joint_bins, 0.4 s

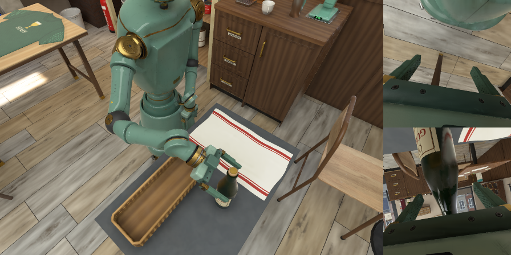R joints 63 53 -29 80 76 -54 14, 733 -435 979, 88 15 -45, -16 99 0, 110. L joints 14 -4 -56 89 35 -113 93, 281 -43 561, 0 0 -100, 0 100 0, 110. Torso joints 219. Base. Camera 790 -717 1605, -36 49 -80, 81 59 -1

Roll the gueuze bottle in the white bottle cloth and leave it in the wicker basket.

115 125 128 123 122 146 117 255 128 128 128 128 128 128 128 255 128 128 128 128
